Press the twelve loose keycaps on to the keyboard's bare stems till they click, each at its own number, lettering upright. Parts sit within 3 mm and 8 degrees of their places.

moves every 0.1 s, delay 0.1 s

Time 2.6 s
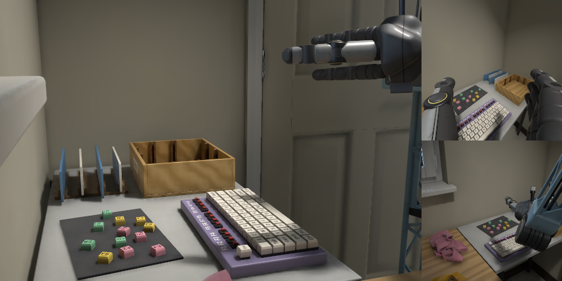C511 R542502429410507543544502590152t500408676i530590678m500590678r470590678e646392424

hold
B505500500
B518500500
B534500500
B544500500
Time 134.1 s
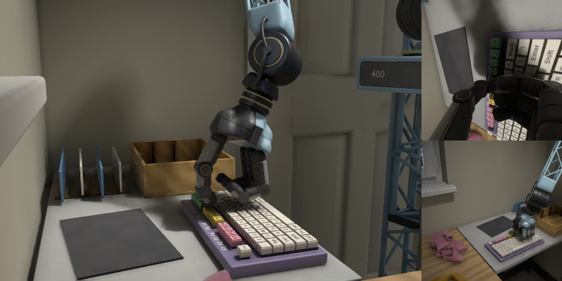C511 R502565438459590487586544527000t500499673i530514632m500514632r470514632e528399498

R499495506t500502503e505493505
R497492511e507490507
R497492508t500501500e505492506
R499497503t500500499
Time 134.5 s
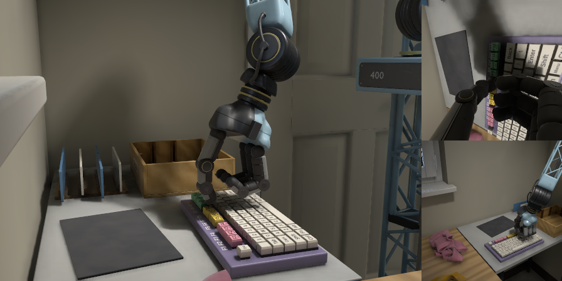C511 R501563440460591487586542527000t500500677i530514632m500514632r470514632e531396500

hold
hold
R498502506
R496505512
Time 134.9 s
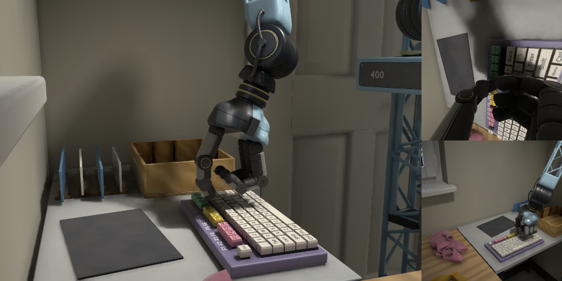C511 R501562441460591487587542527000t500501676i530514632m500514632r470514632e531395500

R497510510
R499513503
R499514499
R498519499
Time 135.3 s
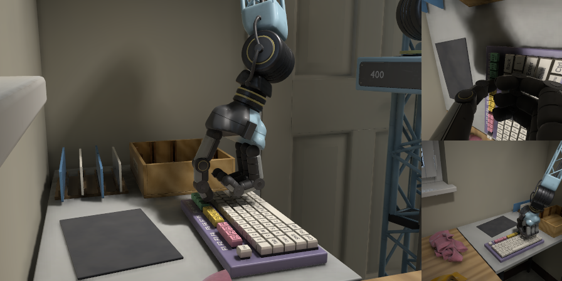C511 R500564444460591487586542527000t500501675i530514632m500514632r470514632e529397503

R499519500
R500517500t500500502
R501509500t500501502
R501500501
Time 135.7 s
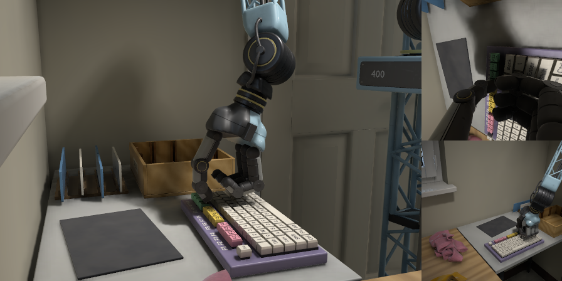C511 R500565444458590487586544527000t500500674i530514632m500514632r470514632e528398504

R499495504t500501502
R498492508t500501502
R497495510t500500501
R497502510
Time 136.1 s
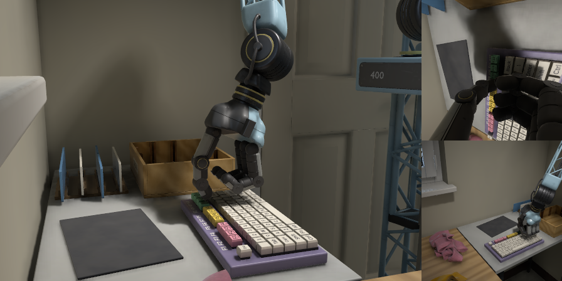C511 R499563446460591487586542527000t500500676i530514632m500514632r470514632e531395504

R497509507t500500499
R498513503
R499515500
R499519500
